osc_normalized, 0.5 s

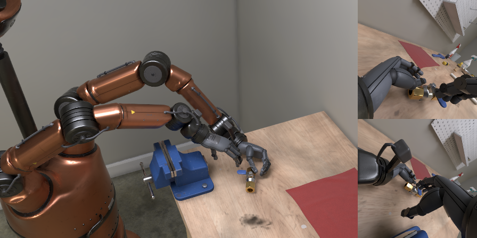R 584 216 71, 20 11 -97, 98 6 21, 70, tips 13 -2 104, 18 80 105, 3 81 105, -10 81 102. L 681 235 39, 46 -87 -17, -88 -47 9, 8, tips 13 -29 105, 17 -50 105, 4 -50 105, -10 -50 102. Camera 1067 -769 1181, -42 64 -65, 88 47 -10

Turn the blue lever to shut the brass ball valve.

[0.083, -0.238, 0.213, 0.000, 0.000, 0.000, -0.75, 0.000, 0.000, 0.000, 0.000, 0.000, 0.000, 0.000, 0.000, 0.000, 0.000, 0.000, 0.000, -0.090, -0.013, 0.028, 0.226, -0.148, 0.019, 0.49, -0.001, 0.030, 0.000, 0.000, -0.028, 0.000, 0.000, -0.034, 0.000, 0.000, -0.028, 0.000]
